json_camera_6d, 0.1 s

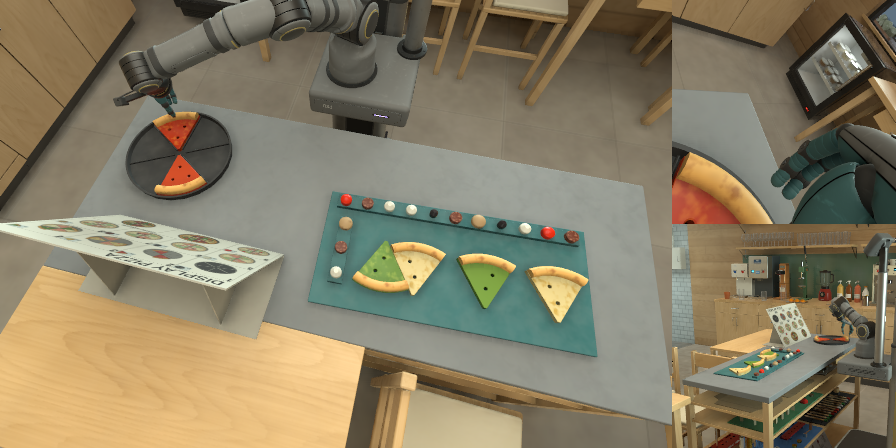R -432 -308 916, 2 45 89, -29 -85 44, 33, tips 13 16 104, 18 62 105, 4 62 105. Base. Camera 763, -1 -42 -91
{"arm": {"position": [-0.432, -0.308, 0.916], "rotation": [-0.958, 0.264, -0.114, -0.287, -0.852, 0.438], "gripper": 0.033, "thumb": [0.013, 0.016, 0.104], "index": [0.018, 0.062, 0.105], "middle": [0.004, 0.062, 0.105]}, "base": [0.000, 0.000, 0.000]}

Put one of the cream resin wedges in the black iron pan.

{"arm": {"position": [-0.390, -0.288, 0.900], "rotation": [-0.893, 0.411, -0.183, -0.449, -0.792, 0.413], "gripper": 0.034, "thumb": [0.013, 0.016, 0.105], "index": [0.018, 0.062, 0.105], "middle": [0.004, 0.062, 0.105]}, "base": [0.000, 0.000, 0.000]}
